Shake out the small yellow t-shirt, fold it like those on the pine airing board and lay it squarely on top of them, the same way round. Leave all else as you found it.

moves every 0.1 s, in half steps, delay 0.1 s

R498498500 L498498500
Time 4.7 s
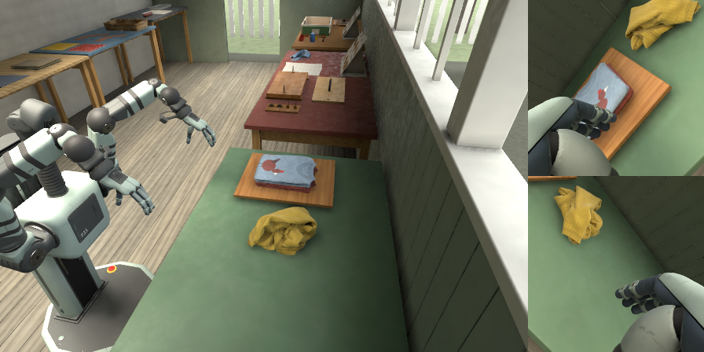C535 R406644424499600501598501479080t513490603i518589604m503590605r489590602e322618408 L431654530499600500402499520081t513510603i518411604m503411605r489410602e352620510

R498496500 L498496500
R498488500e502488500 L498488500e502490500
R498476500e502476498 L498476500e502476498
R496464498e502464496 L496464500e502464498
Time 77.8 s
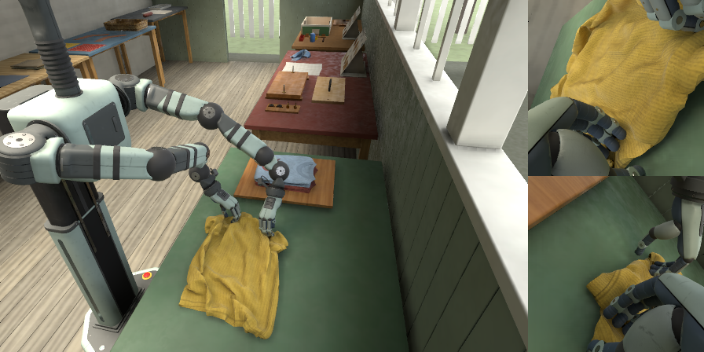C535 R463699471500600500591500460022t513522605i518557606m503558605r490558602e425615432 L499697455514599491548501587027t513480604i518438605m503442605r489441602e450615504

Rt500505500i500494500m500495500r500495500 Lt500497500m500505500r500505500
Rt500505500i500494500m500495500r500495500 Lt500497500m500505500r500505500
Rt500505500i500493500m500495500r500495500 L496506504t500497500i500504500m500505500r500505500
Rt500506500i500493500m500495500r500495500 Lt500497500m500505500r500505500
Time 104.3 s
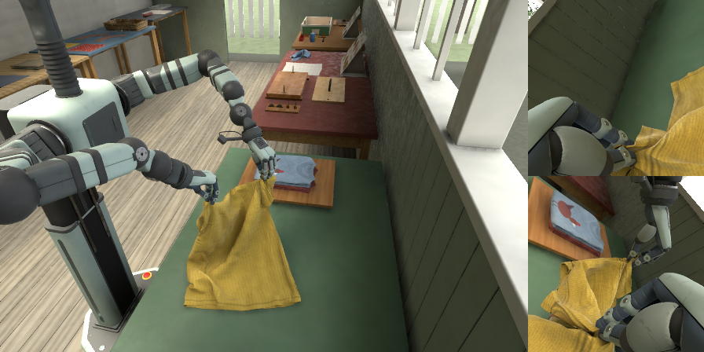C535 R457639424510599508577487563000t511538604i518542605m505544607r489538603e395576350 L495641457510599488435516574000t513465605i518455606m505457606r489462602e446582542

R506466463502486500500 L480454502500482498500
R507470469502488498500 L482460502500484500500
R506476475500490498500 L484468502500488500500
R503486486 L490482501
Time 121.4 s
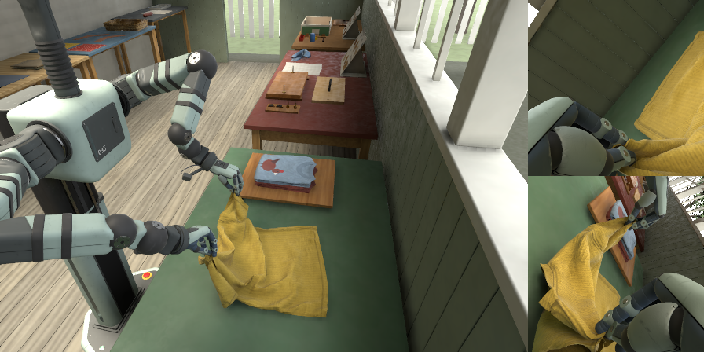C535 R457663395533594500538486592000t508542602i518538604m505547608r489538603e378591340 L471663462529596494406529520000t513464604i518455606m505458606r489462602e448572504

R457538510501496508500 L455538511503500510500e489506447
R461534510501496508500 L459534510501500508500e494516462
R463532510501498506500 L461532510501500508500e494518464
R465528510499498506500 L465530510503500508500e490512461
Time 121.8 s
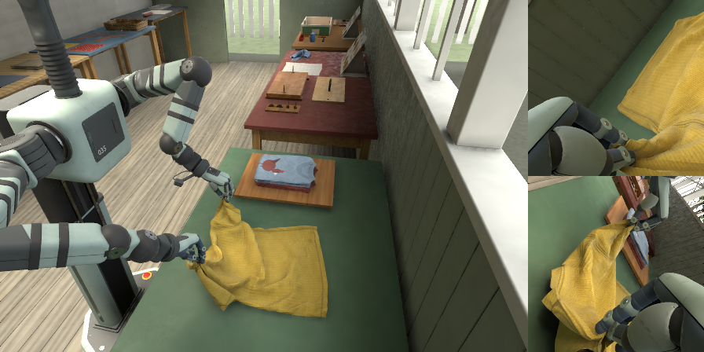C535 R448671397528596502536488592000t508542602i518538604m505547608r489538603e376594339 L462671464522597495405523520000t513464604i518455606m505458606r489462602e445574492

R467526509499498506500 L469526509503500506500e490514465
R473524507501498506500 L471522509501500506500
R477520506 L475520507501500506500
R486510505 L484512506
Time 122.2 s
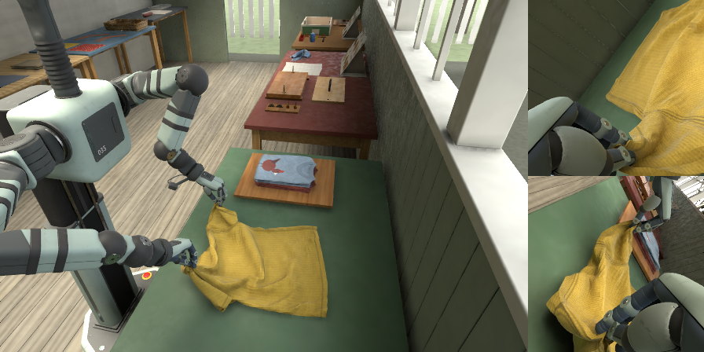C535 R441677398524597502536489593000t508542602i518538604m505548608r489538603e375596339 L456677465518598496404518520000t513464604i518455606m505457606r489462602e443577485

hold
R498498502 L496500502
hold
hold
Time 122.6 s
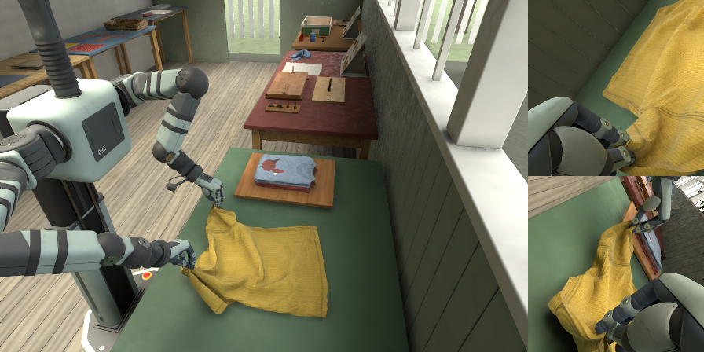C535 R440678399523597502536489593000t508542602i518538604m505548608r489538603e374597338 L454678466517599496404517521000t513464604i518455606m505457606r489462602e443579484

L498498502
hold
R500498500
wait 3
R490504503500500502500 L495502515500498502500
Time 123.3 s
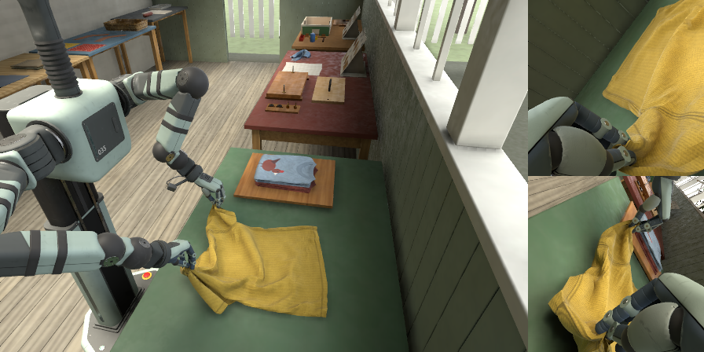C535 R440678398523597502536489593000t508542602i518538604m505548608r489538603e374597338 L454678466517599497404517521000t513464604i518455606m505457606r489462602e443579484

R482508502500500504500 L493508527500496504500
R474514501501500506500 L492512535499494506500
R470518501501500506500 L492516539499492508500
R470524501501500506500 L490520543501490508500
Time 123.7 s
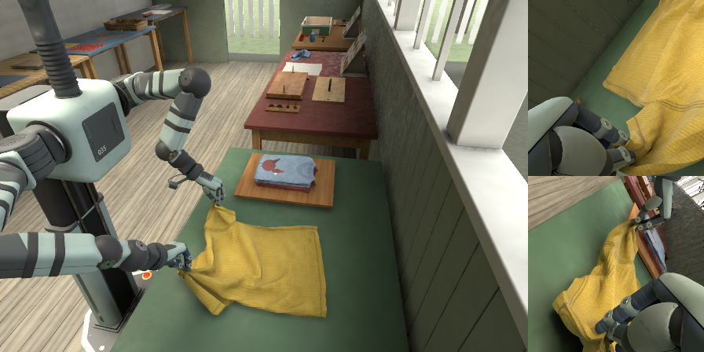C535 R436681398520598503536490593000t508542602i518538604m505548608r489538603e373597338 L453680471513599497402514517000t513464604i518455606m505457606r489462602e445580486

R470526501501500508500 L488524543501490508500
R472528499503500508500 L490528539501490510500
R474532499503500508500 L490530537501490510500
R478532500501500508500 L492530535501492510500
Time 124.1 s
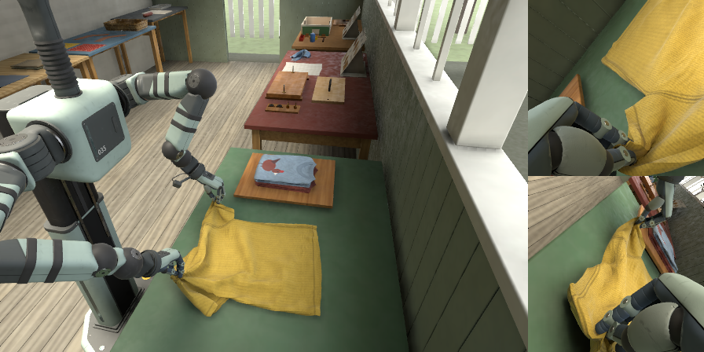C535 R430687398515599504537490593000t507542602i518538604m505548608r489538603e372599338 L451686480507600498401507510000t513464604i518455606m505457606r489462602e448583492

R482528500501500506500 L491530529501492508500
R486524499501498506500 L494528523503492506500
R490520499 L494522517503494506500
R494510501500500502500 L495512511
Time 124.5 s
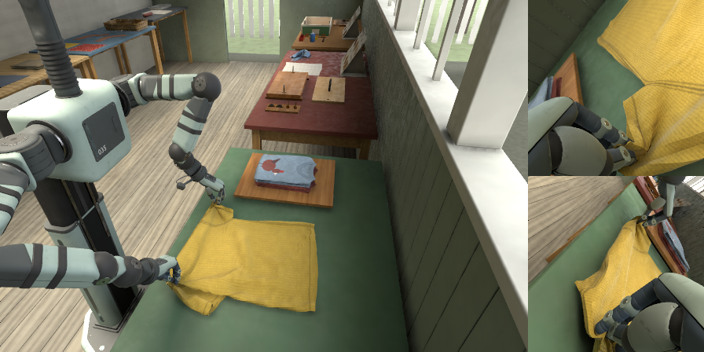C535 R426693397510599505536492593000t507542602i518538604m505548608r489538603e373601338 L450693485501600500400501504000t513464604i518455606m505457606r489462602e450587498

hold
hold
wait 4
L500500500
hold
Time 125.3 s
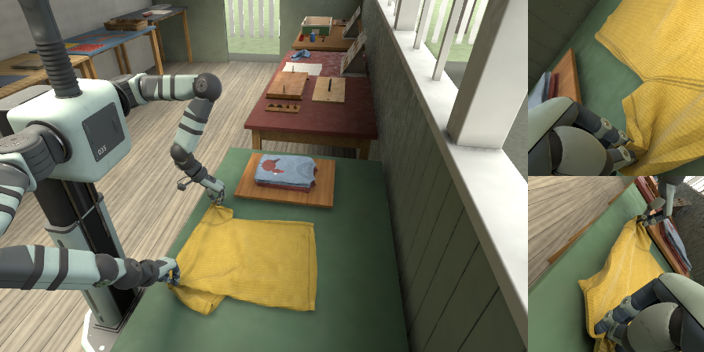C535 R426694397510599505537492593000t507542602i518538604m505548608r489538603e374601338 L450694486500600500400500504000t513464604i518455606m505457606r489462602e450588499

hold
hold
R496492504 L496488504500500502500
R495482507500500502500 L497476508501500506500
R493474509 L495466511501500508500
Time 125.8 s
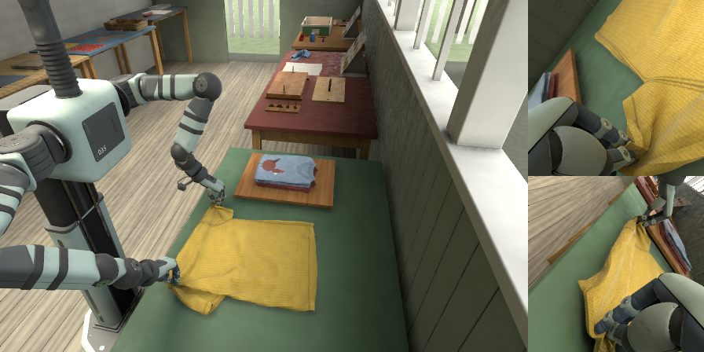C535 R426694397510599505537492593000t507542602i518538604m505548608r489538603e373601338 L450693486499600501400499504000t513464604i518455606m505457606r489462602e450587500

R493468513500500502500 L493462513501502510500e497454549
R491466513e488496497 L491458513501502512500
R491466513500500502500 L493454513503502512500
R489466513 L493456511503502510500
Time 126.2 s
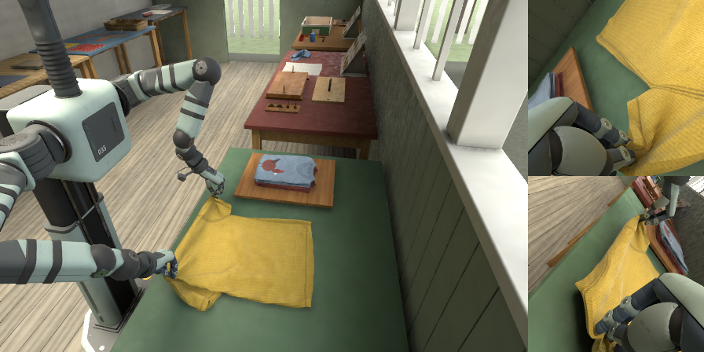C535 R425687399508600505537492593000t507542602i518538604m505548608r489538603e371599338 L449685488492600501400492505000t513464604i518455606m505457606r489462602e450577509

R491468511500500502500 L493460509501502510500
R493472509500500502500 L495466511501502510500
R495478509500500502500 L497472510503502508500
R497488506 L497484506
